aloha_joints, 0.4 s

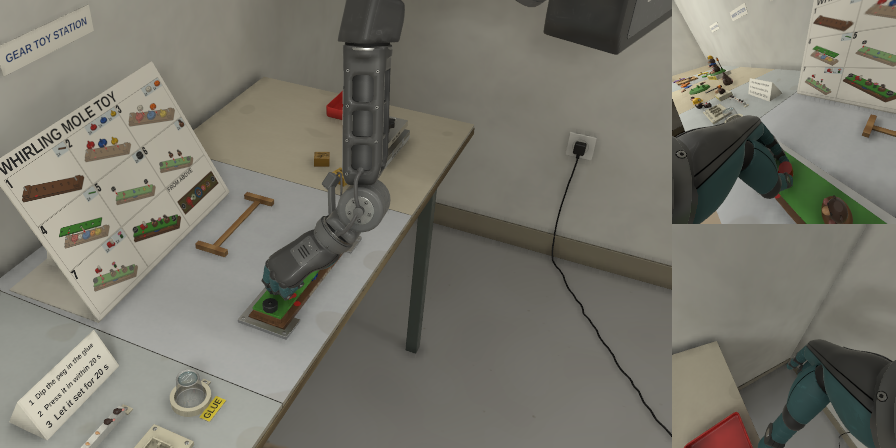R joints 81 17 -91 91 -125 87 -57, 561 28 200, -1 32 -95, 74 -64 -23, 72, tips 15 -12 123, 16 105 124, 6 44 75, -10 40 66. L joints -44 113 -59 96 131 42 62, 162 750 39, 34 -11 -93, -26 -97 2, 3, tips 12 -34 123, 17 -60 124, 6 -45 63, -11 -43 56. Torso joints 388. Base. Camera -514 1404 862, 52 -61 -59, -75 -66 1
[-0.771, 1.972, -1.037, 1.673, 2.282, 0.729, 1.077, 0.03, 0.012, -0.034, 0.123, 0.017, -0.060, 0.124, 0.006, -0.045, 0.063, -0.011, -0.043, 0.056, 1.417, 0.290, -1.596, 1.594, -2.190, 1.525, -0.986, 0.75, 0.015, -0.012, 0.123, 0.016, 0.105, 0.124, 0.006, 0.044, 0.075, -0.010, 0.040, 0.066, 0.388, 0.000, 0.000, 0.000]

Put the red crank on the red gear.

[-0.764, 1.975, -1.044, 1.676, 2.277, 0.721, 1.079, 0.00, 0.020, -0.072, 0.104, 0.023, -0.026, 0.105, 0.006, -0.045, 0.062, -0.011, -0.043, 0.056, 1.419, 0.293, -1.595, 1.598, -2.188, 1.527, -0.987, 0.75, 0.015, -0.012, 0.123, 0.016, 0.106, 0.124, 0.006, 0.044, 0.075, -0.010, 0.040, 0.066, 0.387, 0.000, 0.000, -0.001]
